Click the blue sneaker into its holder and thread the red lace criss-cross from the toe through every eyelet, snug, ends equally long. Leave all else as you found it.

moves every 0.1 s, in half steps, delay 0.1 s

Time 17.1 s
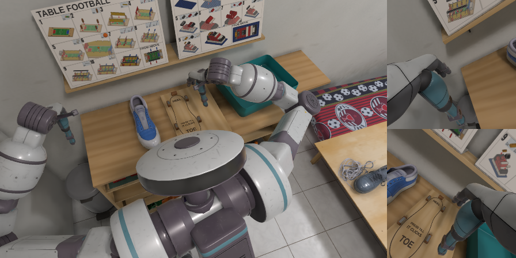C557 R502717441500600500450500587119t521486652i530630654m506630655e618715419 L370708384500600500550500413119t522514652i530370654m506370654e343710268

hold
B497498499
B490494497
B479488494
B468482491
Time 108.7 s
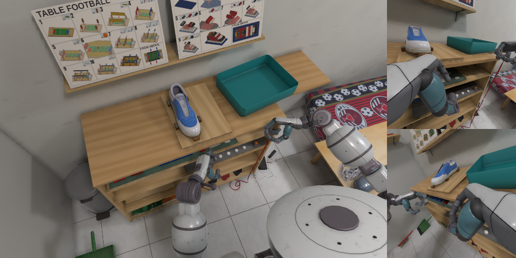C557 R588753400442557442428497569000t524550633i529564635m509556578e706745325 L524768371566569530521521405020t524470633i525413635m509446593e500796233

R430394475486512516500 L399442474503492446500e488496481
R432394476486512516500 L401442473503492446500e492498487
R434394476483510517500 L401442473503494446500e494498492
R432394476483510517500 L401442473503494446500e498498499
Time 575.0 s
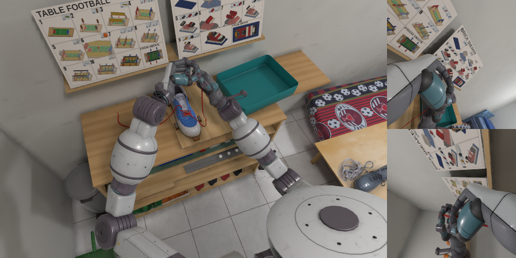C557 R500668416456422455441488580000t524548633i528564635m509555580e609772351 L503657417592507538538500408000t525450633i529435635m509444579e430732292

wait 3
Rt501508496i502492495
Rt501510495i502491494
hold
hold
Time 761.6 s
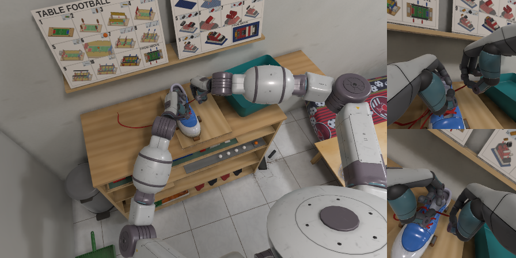C557 R502725439491599505454491588000t524550633i528565636m509556579e634666396 L489727434551569552543532415003t524459633i526425635m509446593e446756287

hold
L503504503
L509512510
L514518514
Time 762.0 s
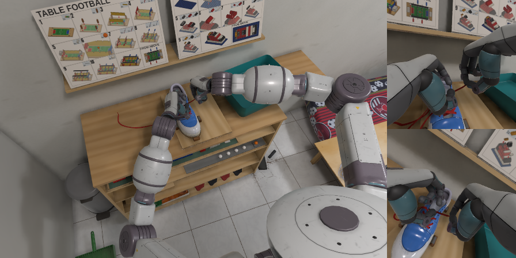C557 R502725439491599505454491588000t524550633i528565636m509556579e634666396 L489727434551569552543532415003t524459633i526425635m509446593e446756287

L514520515
L510518512
L507514509
L508510507
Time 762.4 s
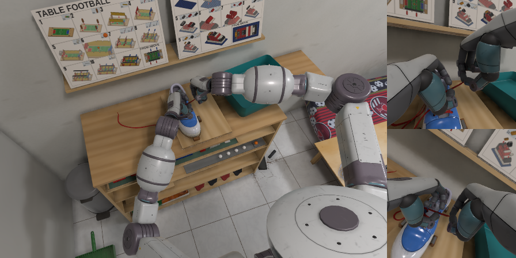C557 R502725439491599505454491588000t524550633i528565636m509556579e634666396 L491731437551569552543532415003t524459633i526425635m509446593e448758288

L506508506
L505506504
hold
L502500501
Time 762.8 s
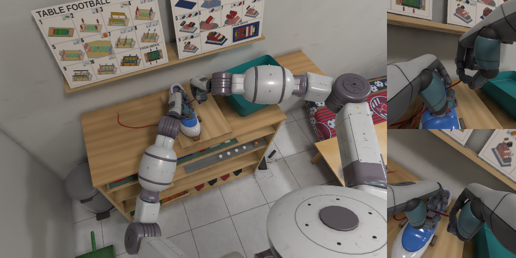C557 R502725439491599505454491588000t524550633i528565636m509556579e634666396 L493733438551569552543532415003t524459633i526425635m509446593e450758289

Lt500499500i500502500
Lt500496500i501505500
hold
Lt500496500i501505500
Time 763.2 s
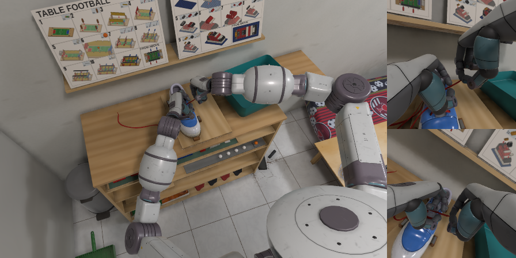C557 R502725439491599505454491588000t524550633i528565636m509556579e634666396 L493733438551569552543532415000t524457633i527428635m509446593e450759289

Lt500497500i501505500
Lt500497500i500505500
Lt500497500i500505500
Lt500496500i500505499
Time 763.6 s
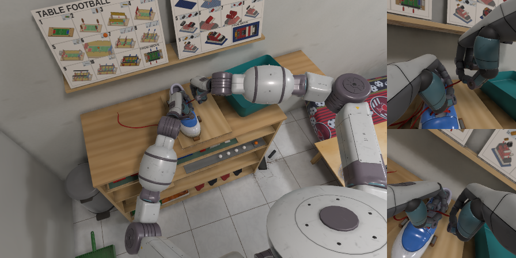C557 R502725439491599505454491588000t524550633i528565636m509556579e634666396 L493732438551569552543532415000t524453633i528434635m509446593e450758289

Lt500496500i501505499
Lt500496500
Lt500495500
hold
Lt500494499i500503498
Lt501496497
Lt502493495i502508495m500500497
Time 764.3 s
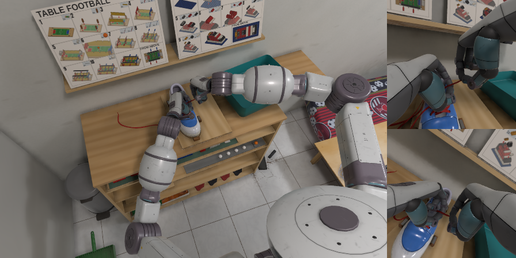C557 R502725439491599505454491588000t524550633i528565636m509556579e634666396 L493732438551569552543532415000t523450635i528435637m509446593e450758289

Lt502490494i502511493m500501496
Lt502489494i502512493
Li502511493m500500496
Lm500500496
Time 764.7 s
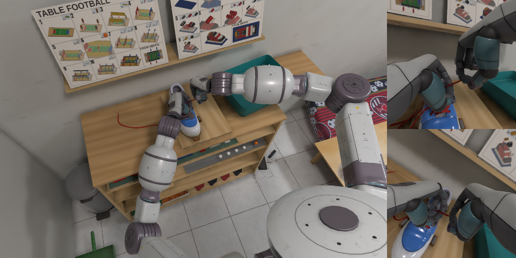C557 R502725439491599505454491588000t524550633i528565636m509556579e634666396 L493732438551569552543532415000t524450634i529436636m509447589e450758289

Lm500500496
Lm500500496
Lm500500496
Lt502491495i498508495m500500498
